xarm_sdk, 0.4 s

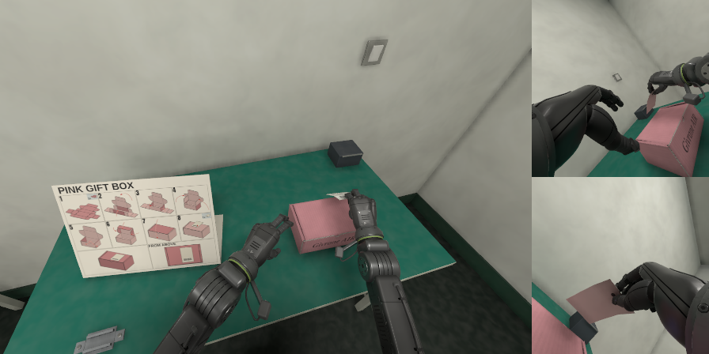R 526 -250 193, 88 -11 -47, 48 16 86, 0, tips 12 38 104, 20 46 105, 3 45 104, -9 36 47, -18 36 43. L 384 -40 219, 53 -49 -70, -62 34 -71, 62, tips 13 -2 105, 20 -76 105, 5 -77 105, -8 -34 55, -18 -33 50. Base. Camera 132 -1 682, 70 0 -71, 0 -100 0
right.set_servo_cartesian([525.9, -250.3, 193.0, 118.4, 10.8, 88.8])
right.set_gripper_position(0)
right.move_thumb(12.5, 37.6, 104.1)
right.move_index(20.2, 46.1, 105.2)
right.move_middle(3.3, 45.0, 104.4)
right.move_ring(-8.6, 36.1, 47.0)
right.move_little(-18.4, 35.6, 42.6)
left.set_servo_cartesian([383.7, -40.0, 219.2, -134.6, -6.9, -125.9])
left.set_gripper_position(649)
left.move_thumb(12.9, -2.4, 104.7)
left.move_index(19.9, -76.2, 105.3)
left.move_middle(4.9, -76.9, 105.2)
left.move_ring(-8.2, -34.1, 55.2)
left.move_little(-18.3, -33.3, 49.6)
base.move(0.0, 0.0, 0.0)

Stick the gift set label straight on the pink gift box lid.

right.set_servo_cartesian([520.8, -229.3, 187.3, 118.4, 10.8, 89.8])
right.move_thumb(14.3, 53.5, 97.1)
right.move_index(18.3, 37.2, 101.9)
right.move_middle(4.0, 36.9, 100.4)
right.move_ring(-8.9, 35.4, 46.9)
right.move_little(-18.1, 35.6, 42.4)
left.set_servo_cartesian([383.8, -39.4, 219.2, -134.7, -6.9, -125.9])
left.set_gripper_position(655)
left.move_index(19.9, -76.4, 105.3)
left.move_middle(4.9, -77.4, 105.2)
left.move_ring(-8.2, -34.1, 54.5)
left.move_little(-18.1, -33.3, 49.3)
base.move(0.1, 0.0, 0.0)
